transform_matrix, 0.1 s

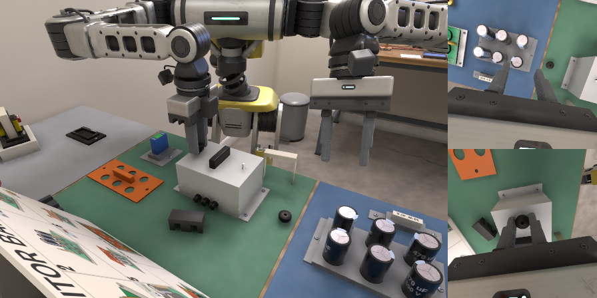R 400 0 105, 0 0 -100, -96 27 0, 24. L 474 275 162, 41 5 -91, -28 -94 -18, 45. Base. Camera 863 171 408, -82 -20 -54, -22 97 -2
right matrix: -0.268 -0.963 0.001 0.400 -0.963 0.268 0.000 0.000 0.000 -0.001 -1.000 0.105; gripper: 0.024
left matrix: 0.869 -0.282 0.407 0.474 -0.330 -0.942 0.052 0.275 0.369 -0.179 -0.912 0.162; gripper: 0.045
base: 0.000 0.000 0.000

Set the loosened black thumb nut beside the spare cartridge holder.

right matrix: -0.269 -0.963 0.002 0.400 -0.963 0.269 0.000 0.000 0.000 -0.002 -1.000 0.107; gripper: 0.000
